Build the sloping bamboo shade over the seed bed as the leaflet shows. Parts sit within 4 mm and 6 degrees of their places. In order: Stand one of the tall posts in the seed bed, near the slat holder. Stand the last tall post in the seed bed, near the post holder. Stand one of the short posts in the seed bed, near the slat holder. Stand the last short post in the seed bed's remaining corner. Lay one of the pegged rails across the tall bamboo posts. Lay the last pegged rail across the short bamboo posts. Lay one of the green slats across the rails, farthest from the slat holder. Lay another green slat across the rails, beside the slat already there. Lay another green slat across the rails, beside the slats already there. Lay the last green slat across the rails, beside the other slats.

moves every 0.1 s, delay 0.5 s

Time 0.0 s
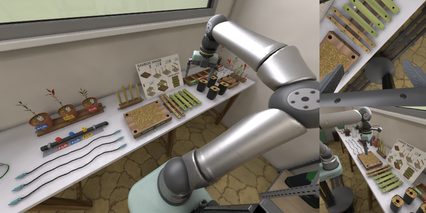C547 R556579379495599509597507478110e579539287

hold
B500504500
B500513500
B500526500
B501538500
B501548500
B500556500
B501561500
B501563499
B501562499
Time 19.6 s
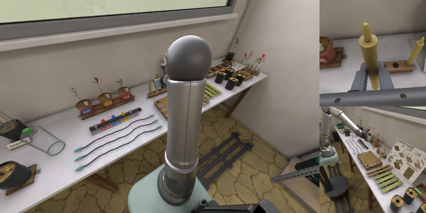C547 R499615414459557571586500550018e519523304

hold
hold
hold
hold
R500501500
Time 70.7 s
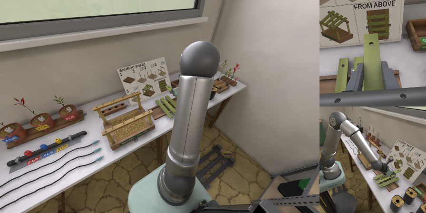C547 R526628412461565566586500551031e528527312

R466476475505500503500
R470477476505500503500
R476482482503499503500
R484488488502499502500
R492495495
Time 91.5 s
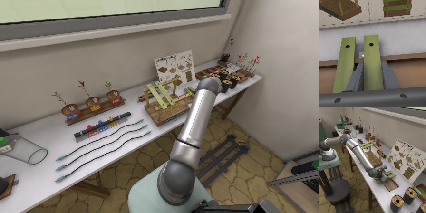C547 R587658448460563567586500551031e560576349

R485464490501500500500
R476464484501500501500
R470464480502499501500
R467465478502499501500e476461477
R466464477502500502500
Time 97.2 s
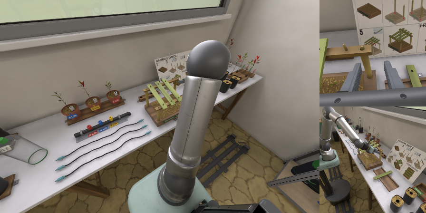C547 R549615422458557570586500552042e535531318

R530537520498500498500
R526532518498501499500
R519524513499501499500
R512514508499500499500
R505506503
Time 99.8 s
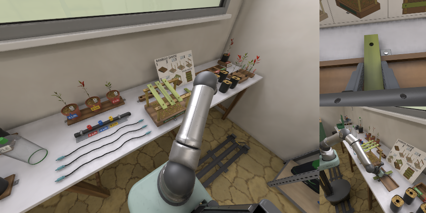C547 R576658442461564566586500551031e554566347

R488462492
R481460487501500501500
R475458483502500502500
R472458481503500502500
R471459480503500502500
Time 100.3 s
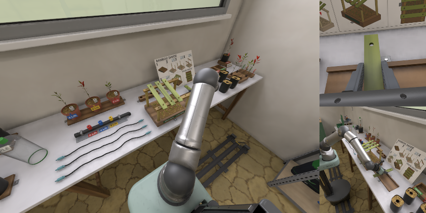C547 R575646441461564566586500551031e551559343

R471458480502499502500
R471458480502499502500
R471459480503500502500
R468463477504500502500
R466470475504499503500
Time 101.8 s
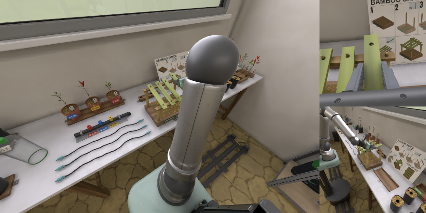C547 R534606412455547576586500551031e530523303

R500505500
R500505500
R500505500
R500505500
R500505500
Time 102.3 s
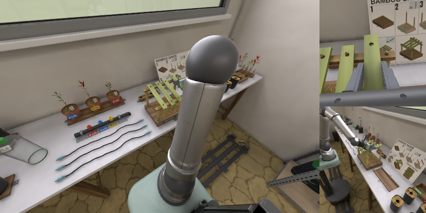C547 R534606412455546576586500551031e530523303

R500505500
R500505500
R500505500
R500504500
R500504500
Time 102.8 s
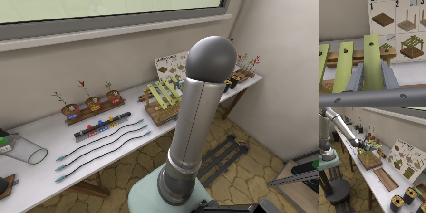C547 R534609412455546576586500551031e530524305

R500505500
hold
hold
hold
hold
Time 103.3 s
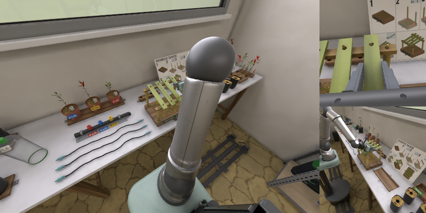C547 R534612412455546576586500551031e531525307

R500501500499499500511
hold
R501500500500500500500
hold
R500498500
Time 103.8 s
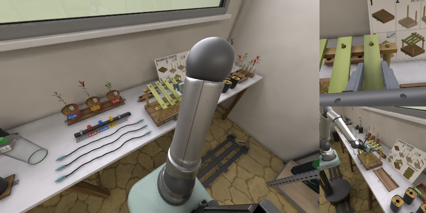C547 R534612412455546576586500551031e531525307

R500492499
R501483498
R502475497
R503471495500500500512
R505467491
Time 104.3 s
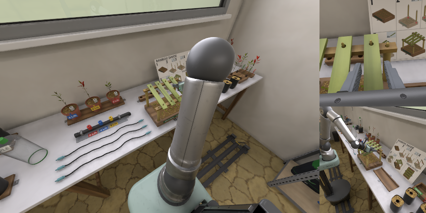C547 R534612412454546576586500551042e531525307

R508465487500500500512
R509464485
R509466486500500500505
R507474489
R505483492
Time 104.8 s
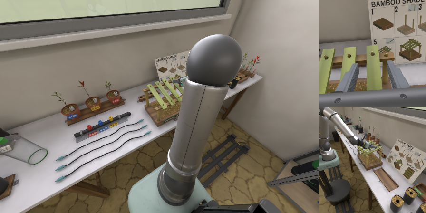C547 R536599409455546576586500551054e529521298

R503492496
hold
hold
hold
hold
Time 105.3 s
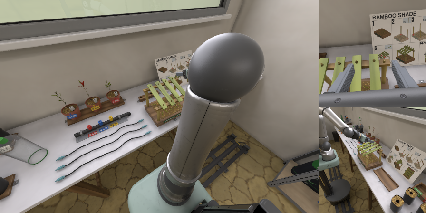C547 R540583403455546576586500551070e527518286

hold
hold
hold
hold
hold
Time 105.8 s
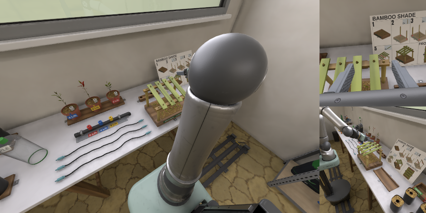C547 R540583402455546576586500551070e527518285

hold
hold
hold
hold
hold
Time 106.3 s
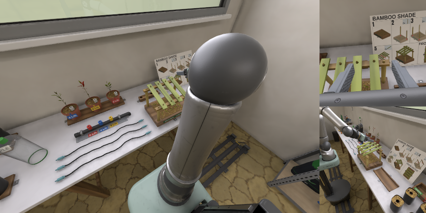C547 R540583402455546576586500551070e527518285

done
